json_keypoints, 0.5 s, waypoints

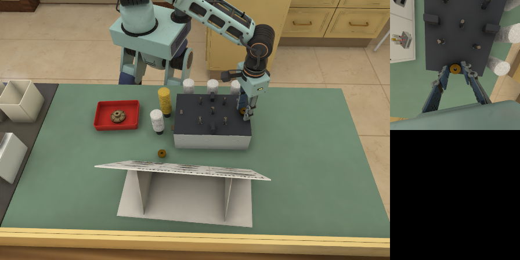R 242 514 120, 0 0 -100, -72 -69 0, 38. Camera 838 583 858, -51 -22 -83, -39 92 0
{"arm": {"points": [241.7, 514.3, 240.5, 263.1, 534.1, 120.6, 221.4, 494.0, 120.4]}}

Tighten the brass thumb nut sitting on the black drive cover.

{"arm": {"points": [242.2, 513.6, 240.5, 243.3, 531.3, 120.5, 242.2, 496.5, 120.4]}}
